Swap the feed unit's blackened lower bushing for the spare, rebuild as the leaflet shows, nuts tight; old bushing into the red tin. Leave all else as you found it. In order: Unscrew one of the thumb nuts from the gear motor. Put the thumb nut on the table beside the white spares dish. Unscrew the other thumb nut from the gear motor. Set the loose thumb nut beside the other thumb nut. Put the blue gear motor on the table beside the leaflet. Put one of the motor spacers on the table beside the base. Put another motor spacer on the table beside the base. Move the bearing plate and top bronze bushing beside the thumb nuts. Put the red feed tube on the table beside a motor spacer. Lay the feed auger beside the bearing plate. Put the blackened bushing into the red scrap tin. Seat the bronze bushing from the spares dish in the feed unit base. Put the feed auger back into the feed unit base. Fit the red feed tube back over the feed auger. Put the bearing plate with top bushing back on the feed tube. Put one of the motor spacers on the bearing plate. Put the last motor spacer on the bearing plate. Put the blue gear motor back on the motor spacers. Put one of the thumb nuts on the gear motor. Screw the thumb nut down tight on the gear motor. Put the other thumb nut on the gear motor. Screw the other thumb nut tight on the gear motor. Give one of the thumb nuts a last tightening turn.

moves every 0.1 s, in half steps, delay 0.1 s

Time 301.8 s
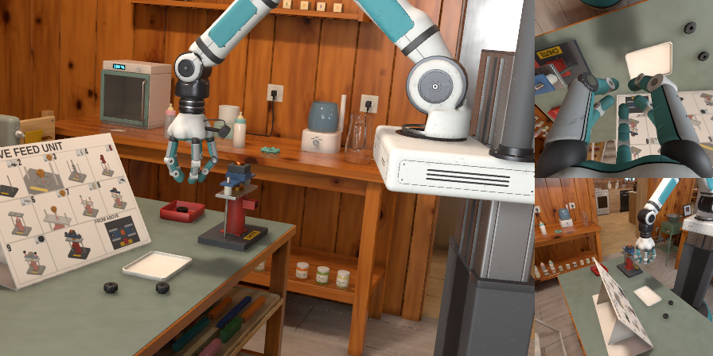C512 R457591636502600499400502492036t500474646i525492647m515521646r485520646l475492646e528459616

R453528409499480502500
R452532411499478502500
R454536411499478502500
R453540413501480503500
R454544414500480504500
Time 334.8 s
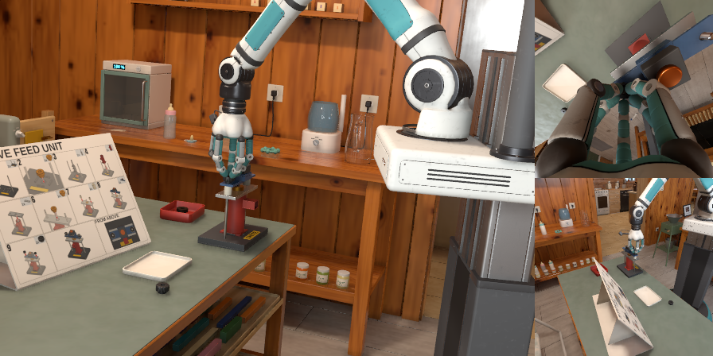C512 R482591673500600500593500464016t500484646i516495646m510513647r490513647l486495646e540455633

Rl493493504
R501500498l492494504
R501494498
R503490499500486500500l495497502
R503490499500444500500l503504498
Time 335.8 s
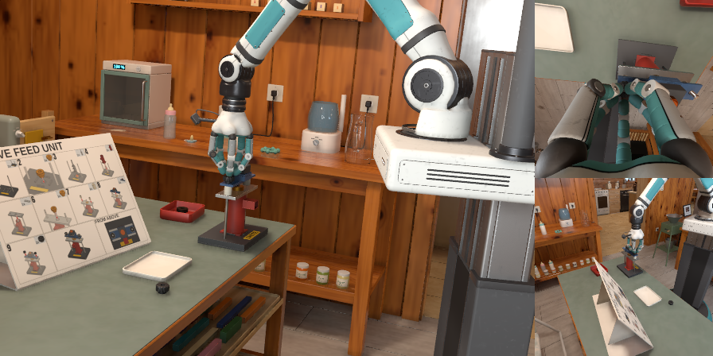C512 R482590673500600500577500564016t500484646i516495647m510513647r490513647l484495647e541454632

R503498499500394500500
R503498499500394500500
R502500501500394500500
R502500501500394500500
R501498498500394500500
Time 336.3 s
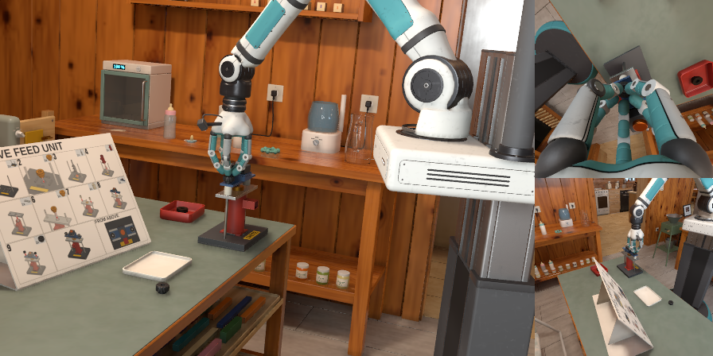C512 R482590673500600500488500599016t500484646i516495647m510513647r490513647l485495647e541454633

R501498498500392500500
R503498499500392500500
R502498501500394500500
R502498501500394500500
R503498499500394500500
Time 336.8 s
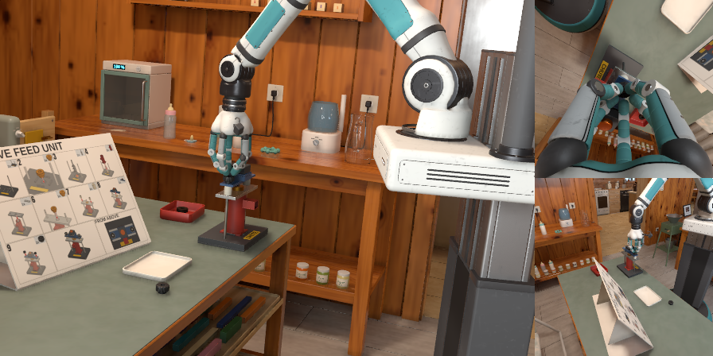C512 R482590673500600500415500553016t500484646i516495647m510513647r490513647l485495647e541455633

R503498499500394500500
R503498499502394501500
R503500499502392501500
R501498498500392500500
R500498500500394500500
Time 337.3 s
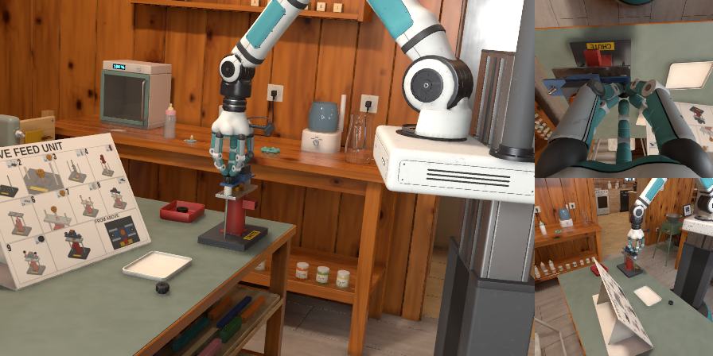C512 R482590673500600500410499457016t500484646i516495647m510513647r490513647l485495647e541454633

R502498501502394501500
R503502499502406501500
R503508499500446500500
R503512499500496500500
R502508501500552500500
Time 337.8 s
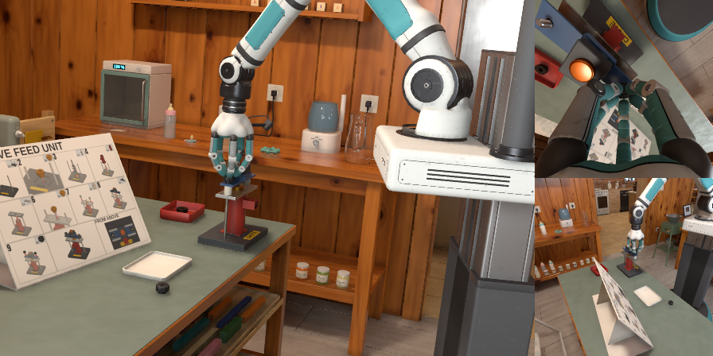C512 R482591674499600500446500416016t500484646i516495647m510513647r490513647l486496646e541455633

R504506497500590500500
R504506497498606499500i499501500
R504504497498608499500l498498501
R505504498498610499500
R504506497498610499500l498497501
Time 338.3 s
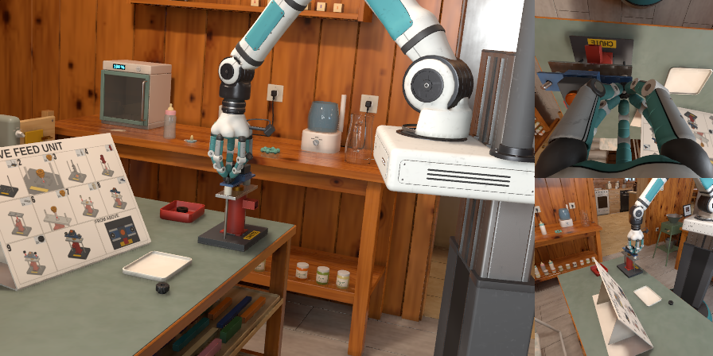C512 R482591674499600501400499497016t500484646i516494647m510513647r490513647l485497646e540455633

R504504497498610499500i499502499
R504504497497610501500l498497502
R505504498499608502500
R506504496498608499500l499497502
R504504495498610499500i498501499l499496502
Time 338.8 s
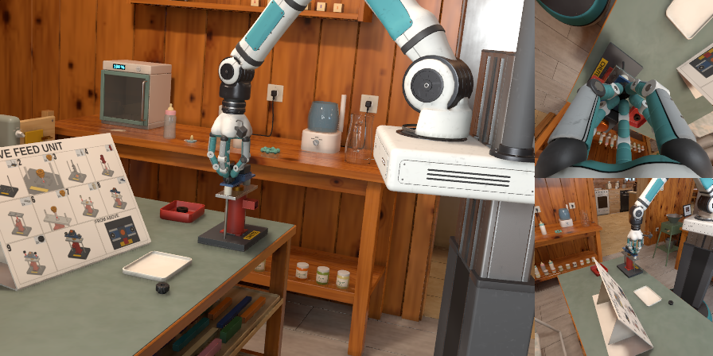C512 R482591674500600501435499576016t500484646i516496647m510513647r490513647l485497646e540455633

R504504497499610502500i499500500
R504504497499610502500i499499500l499495502
R504506497497610501500
R502506496498610499500l498494502
R502504496500608500500
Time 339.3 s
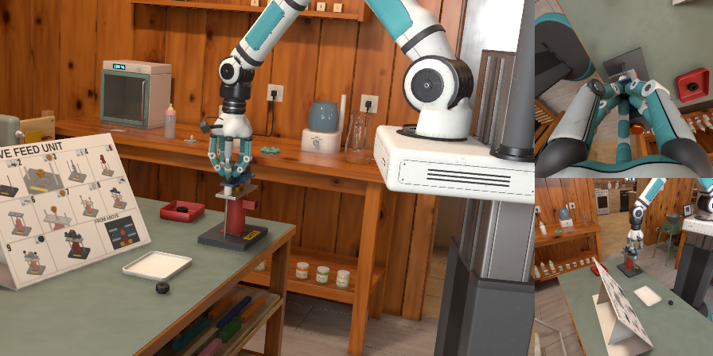C512 R482591673500600500538500593016t500484646i515495647m510513647r490513647l485497646e540455633

R502504496500608500500
R501504498499610502500l497494502
R503504499499610502500
R503504499500610500500l497494503
R501504498500610500500l497494503
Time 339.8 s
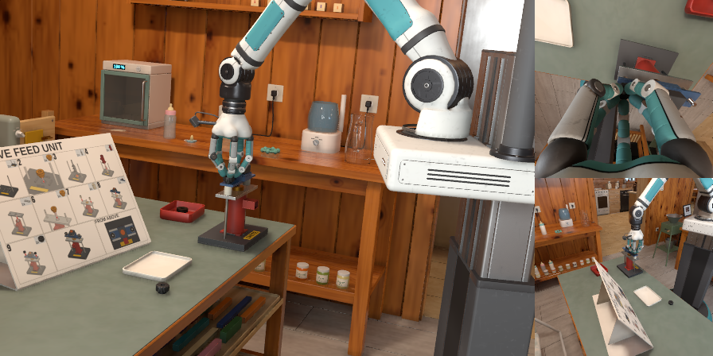C512 R482592673500600500596500528016t500484646i515495647m510513647r490513647l486495646e540455633

R501504498500608500500i500501500l496494503
R501504498500598500500
R503504499502562501500
Rl495494503
Rl494494503
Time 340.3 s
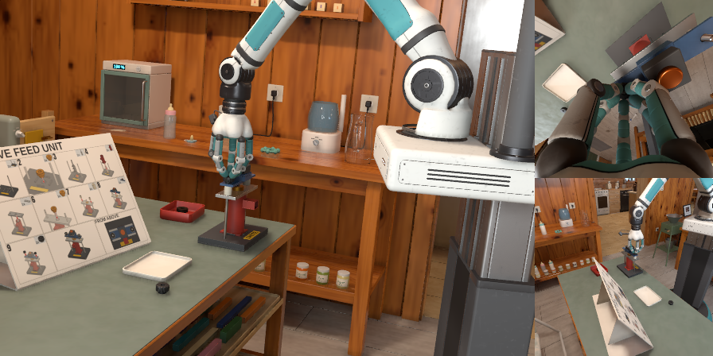C512 R482592673499600500593501464016t500484646i516495647m510513647r490513647l486495646e541455633

hold
R500502500
R501496498
R501490498500492500500l494495504
R503490499500456500500l500502500
R504494500500420500500l503505498
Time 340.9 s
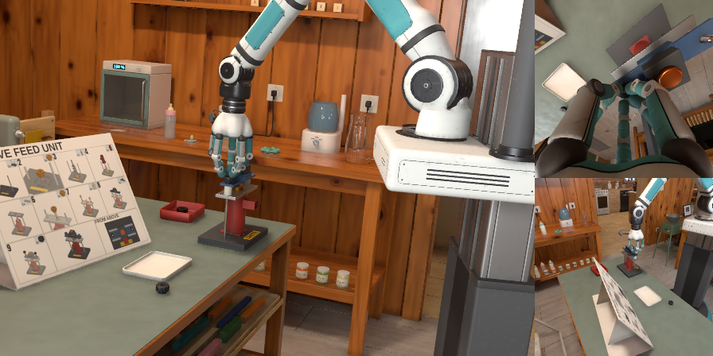C512 R482591673499600500597501477016t500484646i515495647m510513647r490513647l481490649e541455633

R503496499500404500500
R502498501500400500500l503503498
R502498501500400500500
R502498501500400500500
R501498498502400501500
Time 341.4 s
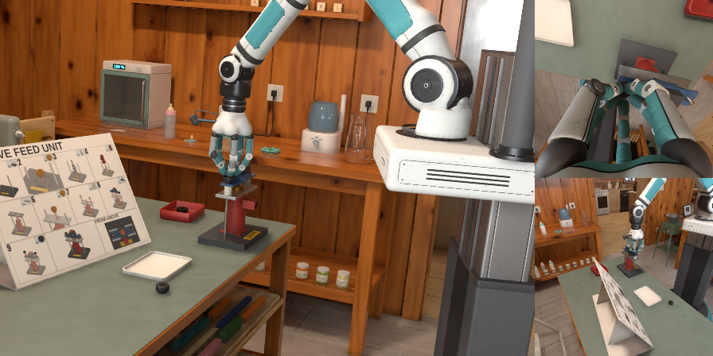C512 R482590673500600500577500563016t500484646i515495647m510513647r490513647l485495647e541455633

R503500499502400501500
R503498499500400500500
R502498501500400500500
R502498501500400500500
R503500499500400500500
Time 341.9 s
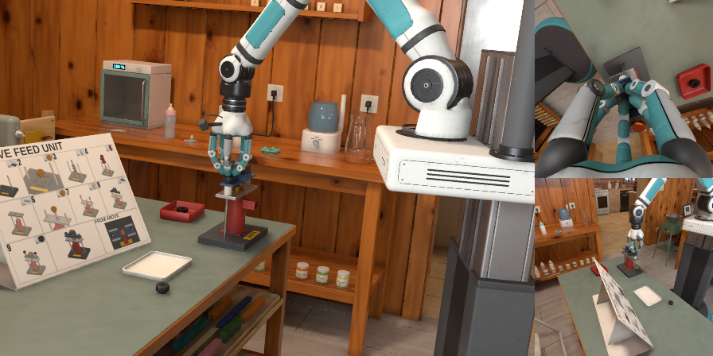C512 R482590673500600500495500600016t500484646i515495647m510513647r490513647l485495647e541455633

R501498498500400500500
R501498498500400500500
R503498499500400500500
R503498499500400500500
R502498501502400501500
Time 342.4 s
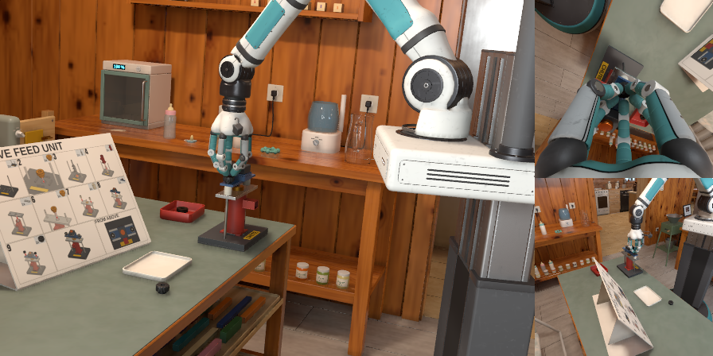C512 R482590673500600500417500555016t500484646i515495647m510513647r490513647l485495647e541455633

R502500501502410501500
R503508499500446500500
R503514499500490500500
R500510500500542500500
R504506497500582500500
